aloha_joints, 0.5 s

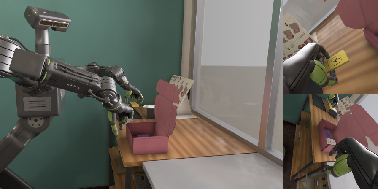R joints 22 110 -36 125 142 -38 -64, 334 -302 154, 9 14 -99, 49 86 17, 18, tips 15 24 124, 15 70 125, 6 44 75, -10 40 66, -21 39 59. L joints 85 55 -84 123 53 -80 72, 475 196 133, 1 0 -100, -100 -4 -1, 19, tips 17 -23 107, 17 -69 108, 7 -45 62, -10 -43 56, -22 -42 51. Torso joints 354. Base. Camera 245 -1168 444, 20 97 -17, 98 -20 2
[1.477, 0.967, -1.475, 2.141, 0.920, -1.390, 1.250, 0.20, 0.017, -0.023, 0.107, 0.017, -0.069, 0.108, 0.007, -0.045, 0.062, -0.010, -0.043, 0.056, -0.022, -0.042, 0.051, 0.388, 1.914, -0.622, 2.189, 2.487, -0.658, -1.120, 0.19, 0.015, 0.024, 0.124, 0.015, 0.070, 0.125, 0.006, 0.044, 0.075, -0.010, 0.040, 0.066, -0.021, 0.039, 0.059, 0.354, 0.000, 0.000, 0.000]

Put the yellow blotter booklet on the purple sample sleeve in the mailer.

[1.483, 0.500, -1.535, 1.936, 0.853, -1.511, 1.450, 0.04, 0.018, -0.029, 0.105, 0.018, -0.061, 0.105, 0.007, -0.045, 0.062, -0.010, -0.043, 0.056, -0.021, -0.042, 0.051, 0.394, 1.920, -0.616, 2.190, 2.495, -0.667, -1.117, 0.18, 0.015, 0.024, 0.124, 0.015, 0.070, 0.125, 0.006, 0.044, 0.075, -0.010, 0.040, 0.066, -0.021, 0.039, 0.059, 0.350, 0.000, 0.000, 0.000]
